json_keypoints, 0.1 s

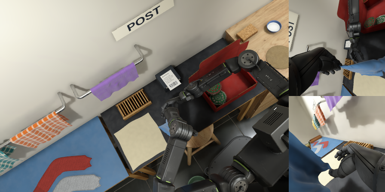R 515 173 153, -37 83 -43, 91 41 0, 37, tips 13 14 104, 17 64 105, 4 64 105, -11 65 102, -23 66 92. L 444 206 352, 30 30 -91, -71 70 0, 0, tips 11 -39 104, 19 -43 106, 2 -42 106, -11 -38 102, -24 -40 92. Base. Camera 138 340 1502, 38 -10 -92, -67 -72 -19
{"right": {"points": [558.8, 74.1, 204.2, 488.5, 161.5, 152.8, 540.8, 184.9, 153.0], "thumb": [12.8, 14.3, 104.3], "index": [17.4, 64.2, 105.3], "middle": [3.5, 64.2, 105.3], "ring": [-10.7, 65.0, 101.9], "little": [-23.4, 66.3, 91.6]}, "left": {"points": [408.2, 170.0, 461.0, 437.2, 212.7, 352.3, 451.4, 198.6, 352.3], "thumb": [10.7, -39.4, 104.5], "index": [19.4, -43.4, 106.0], "middle": [2.1, -41.6, 106.5], "ring": [-10.8, -38.0, 102.4], "little": [-23.5, -40.1, 92.0]}, "base": [0.0, 0.0, 0.000]}

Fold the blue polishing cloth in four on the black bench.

{"right": {"points": [558.9, 74.0, 204.2, 488.5, 161.4, 152.8, 540.9, 184.9, 153.0], "thumb": [12.6, 13.8, 104.3], "index": [17.4, 64.9, 105.2], "middle": [3.5, 65.0, 105.3], "ring": [-10.8, 64.8, 101.9], "little": [-23.3, 67.0, 91.6]}, "left": {"points": [408.2, 170.0, 461.0, 437.2, 212.8, 352.3, 451.4, 198.7, 352.4], "thumb": [15.4, -64.0, 93.2], "index": [16.3, -26.4, 98.8], "middle": [4.0, -33.9, 102.5], "ring": [-10.7, -38.8, 102.3], "little": [-23.4, -40.3, 91.9]}}
